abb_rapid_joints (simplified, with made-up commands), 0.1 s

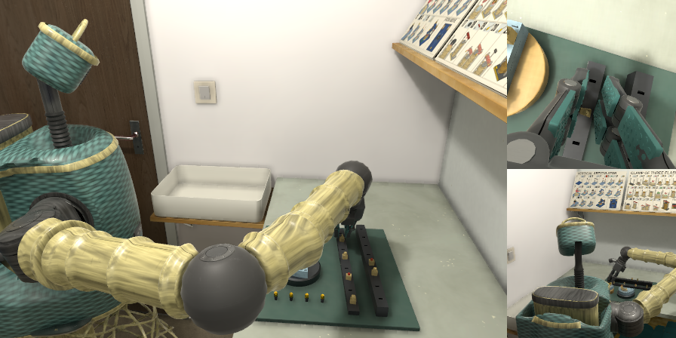R joints 105 35 78 97 -65 -60 -28, 783 10 62, 4 47 -88, 99 -11 -1, 19. Torso joints 492. Base. Camera 555 -885 646, -2 91 -40, 100 1 -4
MoveAbsJ [105.3,35.4,77.6,97.1,-64.9,-60.1,-28.0], v10, fine, tool0;
g_MoveTo 18.8;
Set_torso [492.4];
Set_base [0.0,0.0,0.0];

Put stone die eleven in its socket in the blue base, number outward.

MoveAbsJ [105.2,35.5,77.2,97.3,-65.2,-59.4,-28.0], v50, fine, tool0;
